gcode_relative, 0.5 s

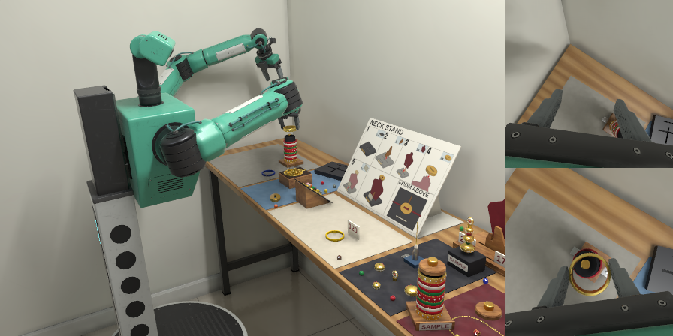R 681 239 176, 31 28 -91, 68 -74 0, 57. L 725 447 350, 39 16 -91, 39 -92 0, 75. Base. Camera -235 -1471 732, 36 86 -36, 91 -41 -7

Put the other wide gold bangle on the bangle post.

T1 G91 G1 X1.6 Y12.6 Z-1.0 A0.0 B0.0 C0.0 S54.4
T2 G91 G1 X0.0 Y-0.4 Z0.1
